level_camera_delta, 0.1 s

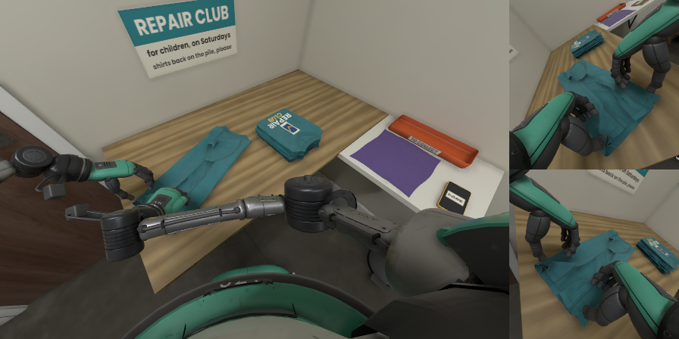R -244 470 192, -21 98 4, 17 0 98, 41, tips 15 19 124, 21 75 125, 4 75 125, -12 76 122, -27 78 109. L -350 469 256, 11 99 -11, -74 1 -67, 42, tips 15 -18 125, 21 -75 125, 4 -76 125, -12 -76 121, -28 -78 109. Base. Head -9 49. Camera 534, 1 81 59, 100 -1 0

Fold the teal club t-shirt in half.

R500513501500500500501t500500500i500500500m500500500r500500500l500500500 L504514502500501500501t500501500i500500500m500500500r500500500l500500500 B500500500
